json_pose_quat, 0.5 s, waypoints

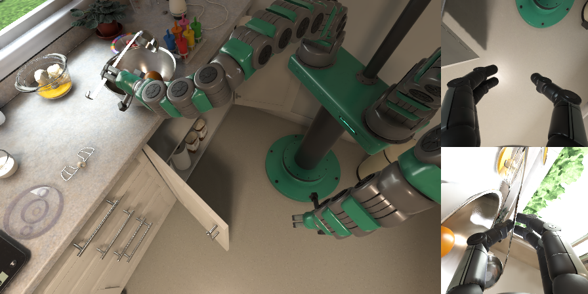R 894 -252 917, 45 -89 -12, 50 13 85, 0, tips 0 -9 145, 12 8 146, -12 4 146. L 478 374 564, -10 -13 -99, -91 42 4, 55, tips 0 36 145, 12 -36 147, -12 -35 146. Camera 804 401 1395, -19 -46 -87, -90 43 -4
{"right": {"position": [0.894, -0.252, 0.917], "rotation": [0.662, 0.657, 0.360, -0.021], "gripper": 0.000, "thumb": [0.000, -0.009, 0.145], "index": [0.012, 0.008, 0.146], "middle": [-0.012, 0.004, 0.146]}, "left": {"position": [0.478, 0.374, 0.564], "rotation": [0.076, 0.538, -0.839, 0.027], "gripper": 0.055, "thumb": [0.000, 0.036, 0.145], "index": [0.012, -0.036, 0.147], "middle": [-0.012, -0.035, 0.146]}}

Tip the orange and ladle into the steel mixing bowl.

{"right": {"position": [0.893, -0.250, 0.939], "rotation": [0.669, 0.676, 0.307, 0.034], "thumb": [0.000, 0.012, 0.134], "index": [0.012, -0.012, 0.135], "middle": [-0.012, -0.006, 0.141]}, "left": {"thumb": [0.000, 0.037, 0.145], "index": [0.012, -0.036, 0.146], "middle": [-0.012, -0.036, 0.146]}}
